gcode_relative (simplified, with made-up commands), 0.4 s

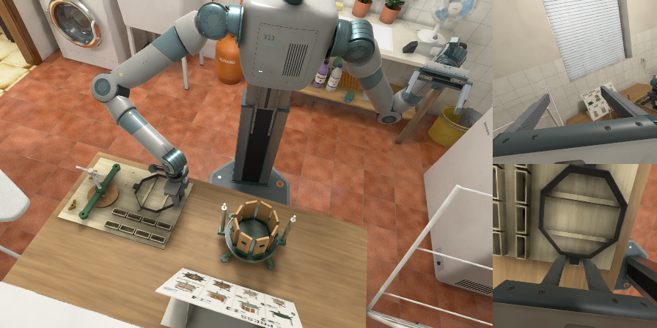R 415 -328 28, 0 0 -100, -98 19 0, 44. L 321 432 606, 87 -49 -7, -49 -86 -16, 128. Base. Camera 1039 -125 1148, -60 4 -80, -7 99 11

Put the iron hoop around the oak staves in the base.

T1 G91 G1 X0.0 Y-0.3 Z0.1 A0.0 B0.0 C0.0 S0.0
